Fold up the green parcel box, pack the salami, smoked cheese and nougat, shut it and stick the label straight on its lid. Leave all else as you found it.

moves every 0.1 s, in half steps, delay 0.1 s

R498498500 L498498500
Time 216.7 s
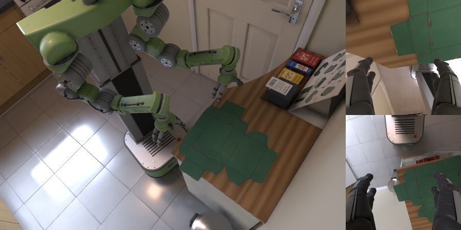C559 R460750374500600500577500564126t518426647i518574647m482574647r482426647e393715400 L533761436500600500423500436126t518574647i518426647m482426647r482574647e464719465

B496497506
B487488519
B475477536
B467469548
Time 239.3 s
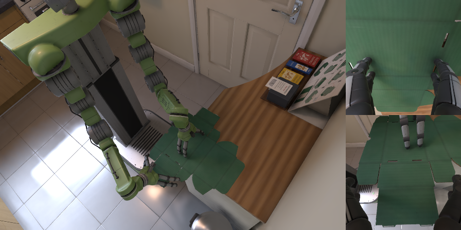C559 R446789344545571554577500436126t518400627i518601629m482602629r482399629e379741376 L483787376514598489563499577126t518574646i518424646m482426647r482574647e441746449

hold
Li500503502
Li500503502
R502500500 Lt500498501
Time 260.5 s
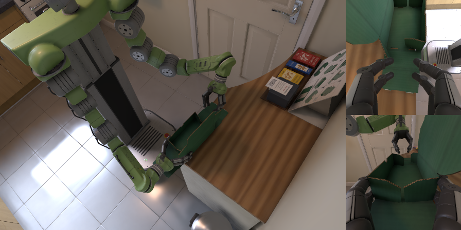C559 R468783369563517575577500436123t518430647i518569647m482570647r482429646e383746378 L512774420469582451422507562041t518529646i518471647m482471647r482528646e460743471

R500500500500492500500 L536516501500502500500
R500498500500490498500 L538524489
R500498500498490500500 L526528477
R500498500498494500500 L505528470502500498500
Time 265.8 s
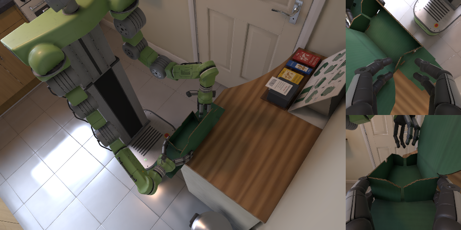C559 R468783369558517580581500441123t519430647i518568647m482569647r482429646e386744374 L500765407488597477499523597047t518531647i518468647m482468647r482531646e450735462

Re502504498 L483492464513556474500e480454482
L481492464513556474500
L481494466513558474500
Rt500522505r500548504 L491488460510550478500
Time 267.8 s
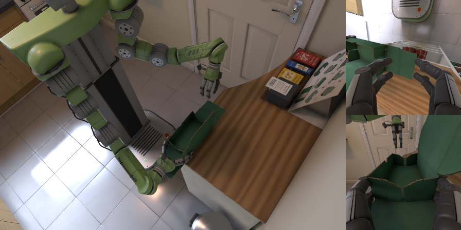C559 R468783369558517580581500441123t519430647i518569647m482570647r482429646e386745374 L511769442477589461549546574047t518531647i518468647m482468647r482532646e450727477

L521598564478502518500
L515592540484502514500
L506552518492500506500
L500514504
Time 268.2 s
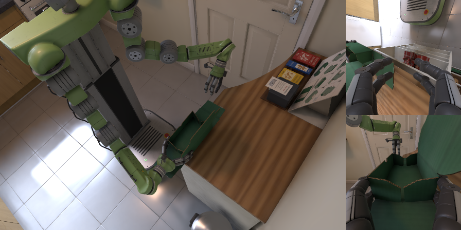C559 R468783369558517580581500441123t519430647i518568647m482569647r482429646e386745375 L515788456464576447542564564047t518531647i518468647m482468647r482532646e462730483

hold
hold
hold
hold
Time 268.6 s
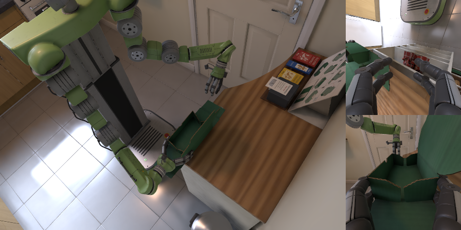C559 R468783369558517580581500441123t519430647i518569647m482569647r482429646e386745375 L515790456464576446542565563047t518531647i518468647m482468647r482532646e462730483

L500500498
Rt499520504r500550503
hold
hold
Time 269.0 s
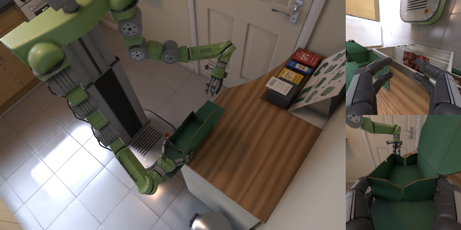C559 R469783369558517580581500441123t518430646i518568647m482569647r482429646e386745375 L516790456464576446542565563047t518531647i518468647m482468647r482532646e462731483

L490540490496500506500i500501500m500501500
L482576478492500510500
L471562465492500508500
L465518457
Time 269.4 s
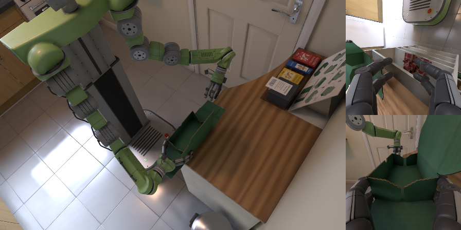C559 R468783369558517580581500441123t518429646i518568647m482569647r482429646e386745375 L513799452460572444539569561047t518531647i518469647m482469647r482532646e464734483

L469472465500500498500
L476438476
L475420471502502498500m500487502r500499500
L469414461504504498500m500484503
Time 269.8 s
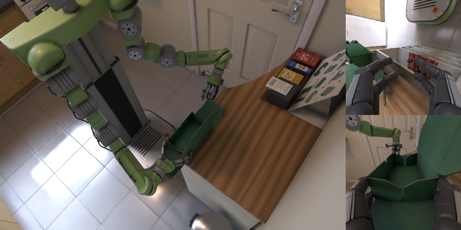C559 R468783368558517580581500441123t518430646i518568647m482569647r482429646e386745374 L509792447461572443539569561046t518531647i518469647m482480645r482532646e458735481

L465418451504514494500m500484502
Rr500551503 L465424443504524490500m500489501
L461438437504530490500
L463454437504532492500
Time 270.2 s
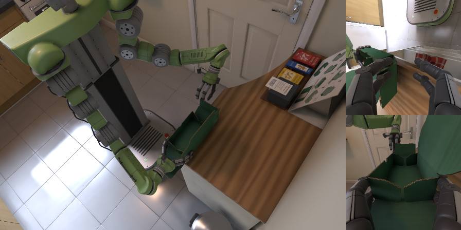C559 R468783369558517580581500441123t518430646i518568647m482569647r482429646e386745374 L502775437459576449550565558046t518531647i518469647m482465647r482531646e451730478

L483472448504530496500m500498500
L509486458502524498500m500499500
L529494463500514498500m500501500
R500500502 L537496461500502498500m500502500e544498479
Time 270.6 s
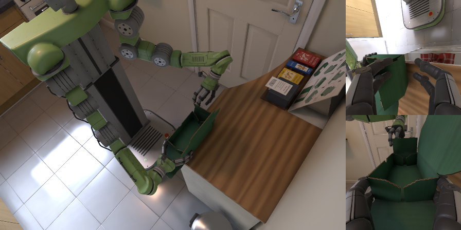C559 R468783369558517580581500441123t518430646i518568647m482569647r482429646e386745375 L500770426453579460562562548046t518531647i518469647m482464647r482531646e454724472

Re504494496 L537498459498486500500m500503500e532516485
L529502457494474500500m500503500
L509504466492470498500
L486506478492472498500m500501500
